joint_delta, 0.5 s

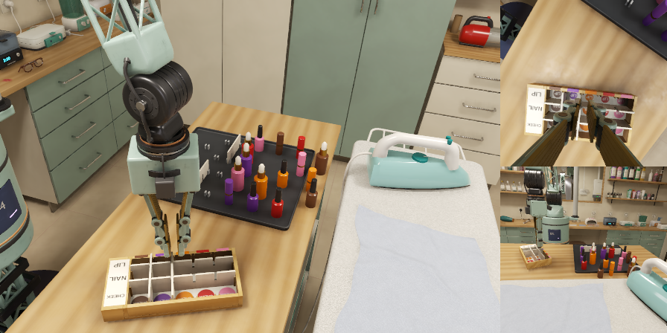R joints 3 34 124 -1 21 -118, 649 -36 98, 1 -1 -100, 90 43 1, 15. Torso joints 148. Camera 956 -569 729, -22 78 -58, 95 30 4

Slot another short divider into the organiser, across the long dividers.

R383482529508494714503
